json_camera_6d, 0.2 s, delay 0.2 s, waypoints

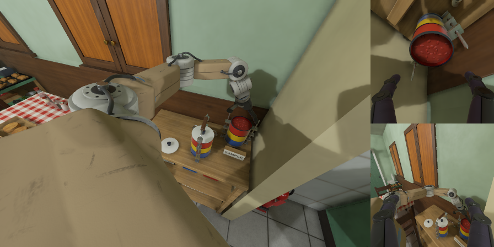R 216 -46 48, -46 -57 68, 89 -24 39, 126, tips 0 -74 146, 0 74 147. L 324 -54 693, 46 42 78, -46 -64 61, 126, tips 0 72 146, 0 -72 147. Base. Head 60 47. Camera 1487, 0 -68 -73
{"right": {"position": [0.216, -0.046, 0.048], "rotation": [0.058, -0.783, -0.620, 0.887, -0.244, 0.392], "gripper": 0.126, "thumb": [0.000, -0.074, 0.146], "index": [0.000, 0.074, 0.147]}, "left": {"position": [0.324, -0.054, 0.693], "rotation": [-0.763, 0.639, 0.102, -0.458, -0.644, 0.612], "gripper": 0.126, "thumb": [0.000, 0.072, 0.146], "index": [0.000, -0.072, 0.147]}, "base": [0.000, 0.000, 0.000], "head": [1.045, 0.816]}

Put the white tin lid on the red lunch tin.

{"right": {"position": [0.216, -0.046, 0.048], "rotation": [0.062, -0.784, -0.617, 0.888, -0.240, 0.393], "gripper": 0.126, "thumb": [0.000, -0.074, 0.146], "index": [0.000, 0.074, 0.147]}, "left": {"position": [0.292, -0.064, 0.696], "rotation": [-0.769, 0.631, 0.100, -0.451, -0.648, 0.614], "gripper": 0.104, "thumb": [0.000, 0.059, 0.146], "index": [0.000, -0.059, 0.147]}, "base": [0.000, 0.000, 0.000], "head": [1.043, 0.814]}
